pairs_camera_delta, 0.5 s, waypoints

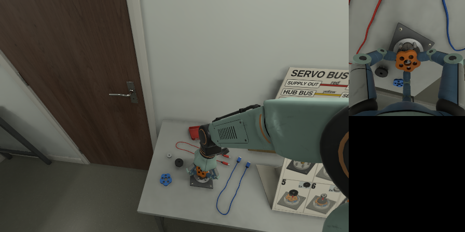R 119 244 597, -2 74 67, -19 66 -73, 47, tips 0 -32 135, 27 15 133, -27 15 133. Base. Camera 625, 0 -75 -66

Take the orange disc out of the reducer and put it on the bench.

position x=+30 y=-39 z=+9 rotation rx=-0.3 ry=+3.8 rz=+3.1 grip=-15 thumb thumb_x=+0 thumb_y=+5 thumb_z=-2 index index_x=-5 index_y=-3 index_z=-3 middle middle_x=+6 middle_y=-3 middle_z=-2
